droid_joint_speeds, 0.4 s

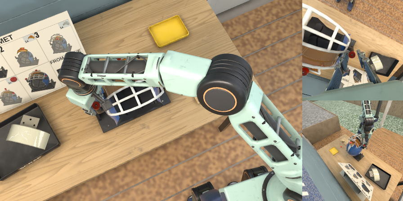R joints -30 53 29 69 -26 65 13, 458 451 1003, 0 0 -100, -74 67 0, 35. Torso joints 433. Base. Camera 115 367 1976, 30 -9 -95, -29 -96 0

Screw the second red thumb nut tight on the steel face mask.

[0.16, 0.09, 0.32, 0.00, -0.27, 0.07, -1.49, 0.77, 0.001, 0.000, 0.000, 0.000]
